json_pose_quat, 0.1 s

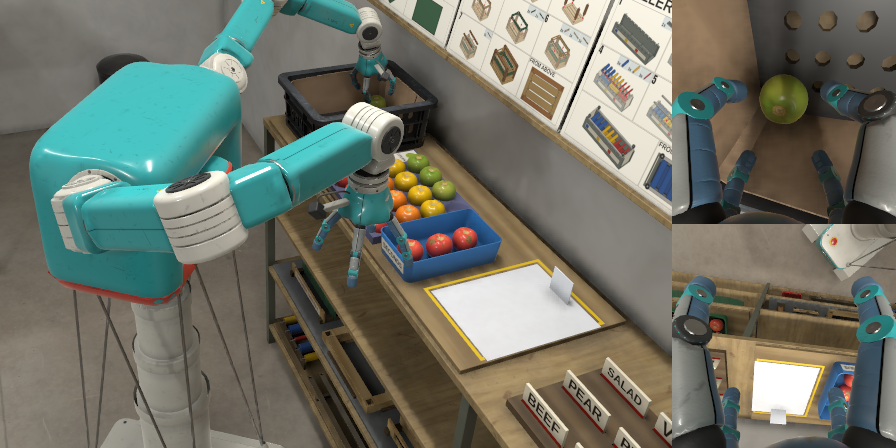R 449 -177 285, 0 0 -100, 0 100 0, 126, tips 0 -73 123, 72 0 123, 0 72 123, -72 0 123. L 287 809 104, 9 31 -95, -14 -94 -32, 79, tips 0 46 123, 46 0 123, 0 -46 123, -46 0 123. Base. Camera 605 -1138 1011, -17 80 -57, 97 23 4
{"right": {"position": [0.449, -0.177, 0.285], "rotation": [0.001, 0.000, -1.000, 0.000], "gripper": 0.126, "thumb": [0.000, -0.073, 0.123], "index": [0.072, 0.000, 0.123], "middle": [0.000, 0.072, 0.123], "ring": [-0.072, 0.000, 0.123]}, "left": {"position": [0.287, 0.809, 0.104], "rotation": [0.161, -0.983, 0.076, -0.033], "gripper": 0.079, "thumb": [0.000, 0.046, 0.123], "index": [0.046, 0.000, 0.123], "middle": [0.000, -0.046, 0.123], "ring": [-0.046, 0.000, 0.123]}, "base": [0.000, 0.000, 0.000]}

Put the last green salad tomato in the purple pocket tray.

{"left": {"position": [0.287, 0.809, 0.103], "rotation": [0.162, -0.983, 0.076, -0.034], "gripper": 0.080, "middle": [0.000, -0.047, 0.123]}}
